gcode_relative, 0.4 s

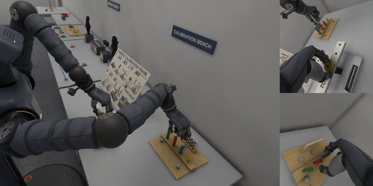R 650 -361 107, 0 1 -100, 50 -86 0, 40, tips 15 20 124, 24 75 126, 6 75 126, -10 40 66, -22 39 60. L 382 -113 122, 0 0 -100, -79 61 0, 27, tips 15 -24 125, 24 -65 126, 6 -65 125, -10 -40 66, -21 -39 60. Base. Camera 191 -737 683, 44 70 -55, 87 -49 8

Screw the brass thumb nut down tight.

T1 G91 G1 X0.0 Y0.0 Z0.0 A0.0 B0.0 C0.0 S39.7
T2 G91 G1 X-1.2 Y-0.3 Z-0.3 A0.0 B0.2 C-30.6 S9.4
T2 M100 (thumb) 0.9 -11.8 -3.7
T2 M100 (index) -1.5 6.6 -2.2
T2 M100 (middle) -1.0 6.2 -2.5
T2 M100 (ring) 0.0 0.0 -5.3
T2 M100 (little) 0.8 -1.0 -4.9
